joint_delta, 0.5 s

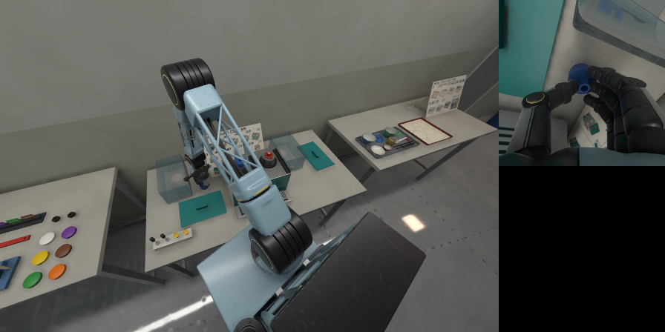R joints 1 51 2 113 -9 8 8, 675 12 59, 12 1 -99, 99 2 12, 15, tips 0 -17 174, 30 16 176, 0 22 178, -30 15 176. Torso joints 588. Base. Camera 0 156 993, 49 -39 -78, -62 -79 0

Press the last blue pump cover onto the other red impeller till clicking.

R504467506510502522498485t500505498i500499500m500491498r500499500
